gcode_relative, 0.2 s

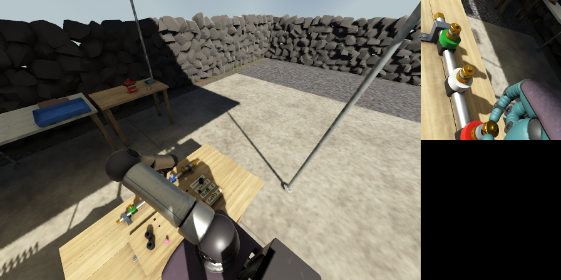R 567 -22 65, 0 0 -100, 68 73 0, 8, tips 18 31 107, 19 62 108, 7 45 63, -10 42 56, -22 42 51. Base. Camera 1 94 886, 51 -53 -68, -72 -69 0

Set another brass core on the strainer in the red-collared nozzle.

G91 G1 X0.4 Y0.3 Z-0.2 A0.0 B0.0 C0.0 S0.0
